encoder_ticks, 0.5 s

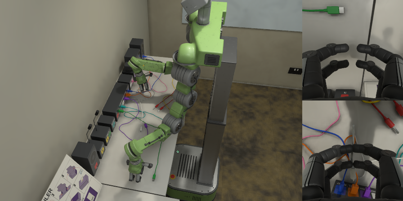R joints -9 -20 64 57 115 151 17, 409 -154 931, -24 -7 -97, -31 95 1, 0, tips 18 -5 131, 18 5 132, -18 8 130, -18 -7 131. L joints 61 -2 27 85 124 142 -26, 275 544 925, 0 0 -100, -1 100 0, 13, tips 19 15 130, 18 -15 131, -18 -15 130, -18 15 131. Torso joints 826. Base. Camera -31 1261 2249, 20 -69 -70, -97 -24 -4
1949,1818,2774,2691,3358,3770,2245,0,18,-5,131,18,5,132,-18,8,130,-18,-7,131,2739,2023,2357,3017,3461,3669,1751,13,19,15,130,18,-15,131,-18,-15,130,-18,15,131,826,0,0,2048

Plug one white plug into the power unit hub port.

2095,1990,2606,2634,3461,3654,2391,1,18,12,118,18,-22,109,-18,-16,112,-18,16,112,2739,2029,2347,3022,3460,3669,1750,14,19,15,130,18,-15,131,-18,-15,130,-18,15,131,826,0,0,2048
